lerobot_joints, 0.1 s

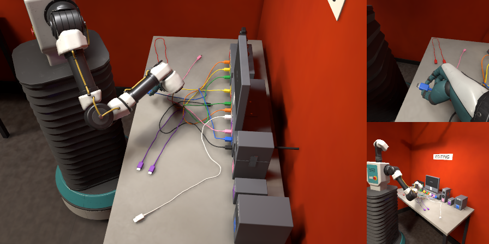R joints -5 41 118 88 -88 -20, 294 -207 65, -46 32 -83, 57 82 0, 6, tips 15 31 124, 15 61 125, 7 45 64, -10 43 56, -22 41 51. Torso joints 366. Base. Camera -62 -1300 1089, 29 62 -73, 90 -43 0
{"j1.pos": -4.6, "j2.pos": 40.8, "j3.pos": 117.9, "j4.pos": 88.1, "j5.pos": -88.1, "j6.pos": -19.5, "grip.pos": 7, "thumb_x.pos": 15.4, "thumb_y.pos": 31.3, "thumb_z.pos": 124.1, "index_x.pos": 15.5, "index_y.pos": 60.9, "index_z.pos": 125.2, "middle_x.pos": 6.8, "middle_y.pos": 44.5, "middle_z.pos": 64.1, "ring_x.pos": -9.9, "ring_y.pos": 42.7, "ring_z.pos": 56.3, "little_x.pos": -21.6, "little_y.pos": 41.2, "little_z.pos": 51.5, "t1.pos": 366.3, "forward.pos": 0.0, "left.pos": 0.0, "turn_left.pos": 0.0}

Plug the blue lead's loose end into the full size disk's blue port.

{"j1.pos": -4.6, "j2.pos": 40.9, "j3.pos": 117.8, "j4.pos": 88.1, "j5.pos": -88.1, "j6.pos": -19.6, "grip.pos": 0, "thumb_x.pos": 15.4, "thumb_y.pos": 38.9, "thumb_z.pos": 122.2, "index_x.pos": 16.5, "index_y.pos": 53.6, "index_z.pos": 123.1, "middle_x.pos": 6.6, "middle_y.pos": 44.4, "middle_z.pos": 64.4, "ring_x.pos": -10.1, "ring_y.pos": 43.0, "ring_z.pos": 56.1, "little_x.pos": -21.0, "little_y.pos": 40.3, "little_z.pos": 52.2, "t1.pos": 366.3, "forward.pos": -3.3, "left.pos": -11.3, "turn_left.pos": -0.8}
